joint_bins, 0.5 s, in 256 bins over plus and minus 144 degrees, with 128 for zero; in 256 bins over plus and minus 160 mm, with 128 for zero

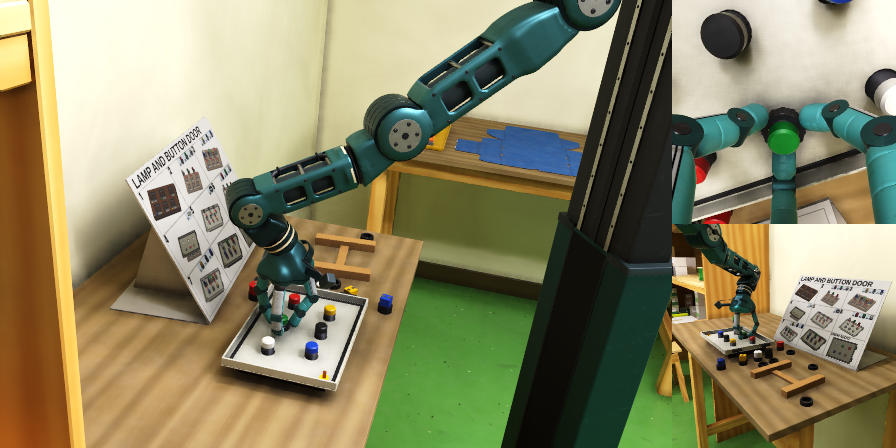R joints 0 44 24 -6 -108 -9, 500 -10 44, 0 0 -100, 99 17 0, 27, tips 0 -22 152, 19 11 152, -20 11 152. Torso joints 844. Base. Camera 682 971 696, -24 -88 -42, -97 22 9

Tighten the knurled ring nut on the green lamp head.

135 118 149 158 129 176 20 128 129 127 126 127 127 130 127 127 128 128 128 128
